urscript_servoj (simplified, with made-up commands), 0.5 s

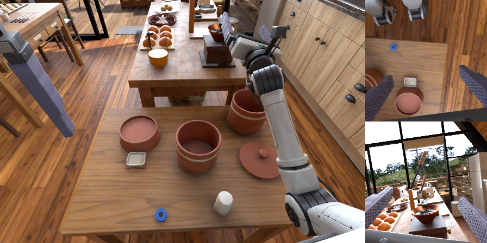R joints 24 15 0 104 162 33 44, 689 -369 387, 96 -24 16, -19 -94 -28, 128. L joints 130 43 -98 111 124 -98 68, 360 170 392, 0 0 -100, 0 100 0, 128. Torso joints 360. Base. Head -15 47. Camera 147 -21 589, 66 -18 -73, -26 -97 0
right: servoj([0.4270, 0.2584, -0.0025, 1.8067, 2.8231, 0.5771, 0.7711])
right: rq_move(0)
left: servoj([2.2697, 0.7518, -1.7066, 1.9375, 2.1692, -1.7118, 1.1930])
left: rq_move(0)
set_torso([0.360])
set_base([0.000, 0.000, 0.0000])
set_head([-0.2618, 0.8198])

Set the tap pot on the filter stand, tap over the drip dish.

right: servoj([0.5859, 0.8963, -0.5766, 1.6397, 2.8549, 0.1891, 1.2132])
right: rq_move(57)
left: servoj([2.2690, 0.7517, -1.7075, 1.9390, 2.1678, -1.7107, 1.1935])
set_torso([0.361])
set_base([0.000, 0.000, 0.0003])
set_head([-0.2625, 0.8183])
